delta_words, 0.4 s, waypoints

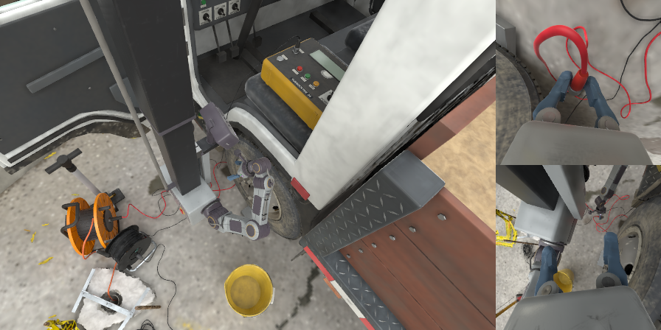R 37 1089 558, -59 77 24, 37 0 93, 72. L -156 1754 798, 25 97 -5, -77 23 60, 18. Base. Camera 1988, 8 88 48, 100 -9 0

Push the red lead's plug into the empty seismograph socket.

R right 0 tipaway 0 L right 5 up 12 away 6 tipnear 2 ccw 2 tipleft 1 close 18 B500500500
